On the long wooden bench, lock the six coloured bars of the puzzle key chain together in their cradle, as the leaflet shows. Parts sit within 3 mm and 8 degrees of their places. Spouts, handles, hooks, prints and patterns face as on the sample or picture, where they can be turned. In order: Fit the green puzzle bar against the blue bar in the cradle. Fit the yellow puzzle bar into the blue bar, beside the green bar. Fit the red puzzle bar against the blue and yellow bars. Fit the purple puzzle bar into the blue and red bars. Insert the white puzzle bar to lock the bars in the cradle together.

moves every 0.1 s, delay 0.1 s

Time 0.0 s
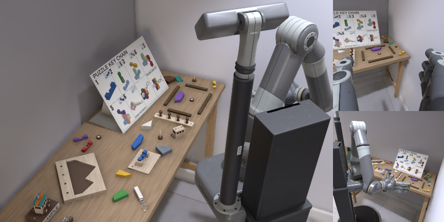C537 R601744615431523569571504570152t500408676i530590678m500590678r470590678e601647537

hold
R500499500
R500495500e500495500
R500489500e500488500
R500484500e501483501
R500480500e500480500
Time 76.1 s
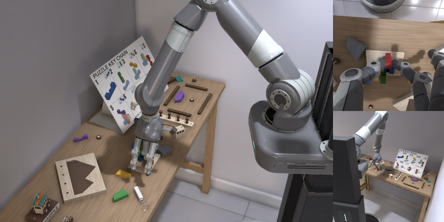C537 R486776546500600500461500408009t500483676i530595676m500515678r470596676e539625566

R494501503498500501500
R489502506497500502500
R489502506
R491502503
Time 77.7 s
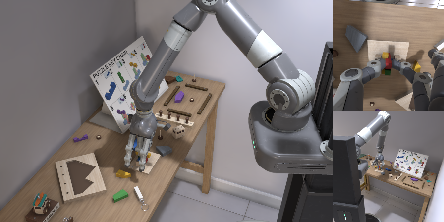C537 R480777551498600497461497408009t500483676i530595676m500515678r470596676e540630571

hold
hold
R499500500t500508497m500487495
R498501500t500503499m500496499
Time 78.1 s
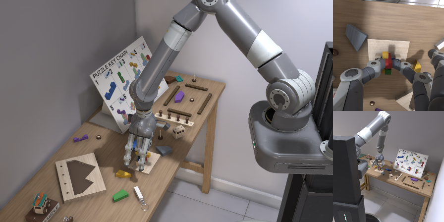C537 R480777552498600497461497408009t500483676i530595676m500515678r470596676e539630571

Rt500499500m500501500
Rt500498500m500502500
Rt500496500m500503500
Rt500495500m500504500
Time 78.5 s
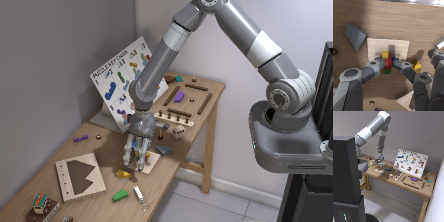C537 R479777552498600497461497408013t500481676i530595676m500517678r470596676e539630571

Rt500490500i500514493m500509500r500514492
Rt500493500i500517491m500507500r500517490
Ri500517490r500516490
Rt500498500i500516489m500502500r500515489
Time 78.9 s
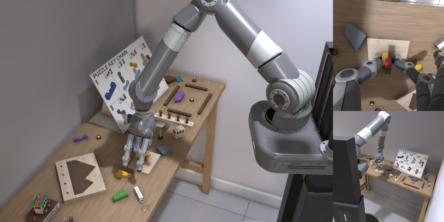C537 R479777552498600497461497408028t500473676i530607670m500525678r470609669e539630571

R501493500t500490500i500514490m500509500r500513490
R502485500t500482500i500511492m500517500
R502483500t500482500i500506495m500518500r500506495
R501486499t500487500
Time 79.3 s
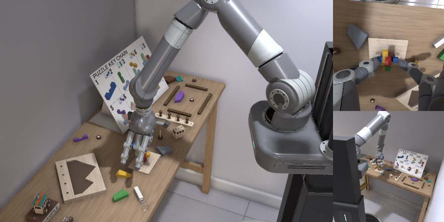C537 R479774552498600497461497408043t500466676i530622659m500532678r470622659e541628571

R494490499500497500500i500501499
R487494498501494501500i500502498e498504501
R479498497503489501500e491508499
R473500496505484502500e485510495
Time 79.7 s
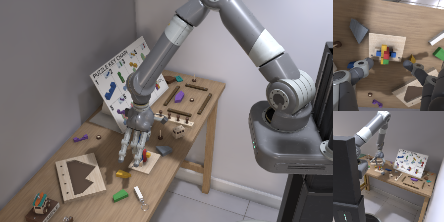C537 R476769551497600498467498405067t500454676i530623659m500544678r470624657e542627571

R470500497506482502500i500503497e484511493
R471501498506482502500e485512493
R472501499506482502500e485512494
R472502499506482501500e485513494
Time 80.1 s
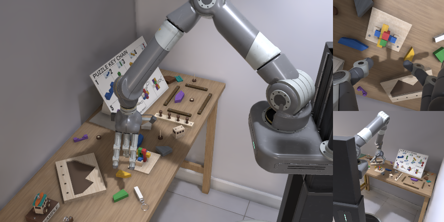C537 R463769550494600506494505400068t500453676i530623659m500544678r470624657e536632569

R471502500506482501500e485514494
R471502500506482500500e485516494
R470502500506483500500e485517494
R469502502507483500500e485518494
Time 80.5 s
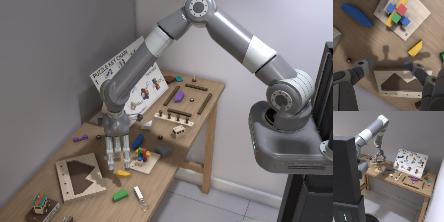C537 R450770550492599513522514403068t500453676i530623659m500544678r470624657e529638567

R470503503507482500500
R471503503506482499500
R471503503506482499500
R471503505506482499500
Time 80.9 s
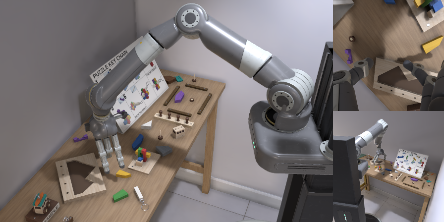C537 R437771552490598519548522415068t500453676i530622659m500544678r470624657e522647564

R472503506506483499500
R473503507506483498500
R475503507506482498500
R476503508506482498500
